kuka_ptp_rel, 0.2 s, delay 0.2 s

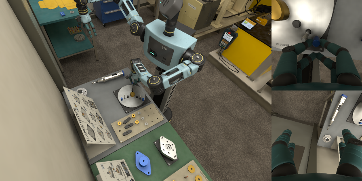R joints 28 122 -17 102 -59 98 91, 329 -494 396, 0 0 -100, 0 100 0, 112, tips 19 -66 131, 19 66 131, -19 66 131, -19 -66 131. L joints 75 -13 -112 99 -108 75 20, 206 -125 40, 0 0 -100, -14 -99 0, 10, tips 19 12 131, 19 -14 131, -19 -7 128, -19 5 128. Torso joints 803. Base. Camera 845 428 1079, -45 -38 -81, -69 72 5

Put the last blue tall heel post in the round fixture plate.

L: PTP_REL {A1 -0.56, A2 -0.10, A3 -0.71, A4 -0.65, A5 -0.49, A6 -0.60, A7 -0.17}
L: GRIP(0.0)
L: SET_index({index_x 0.0, index_y -1.0, index_z 0.1})
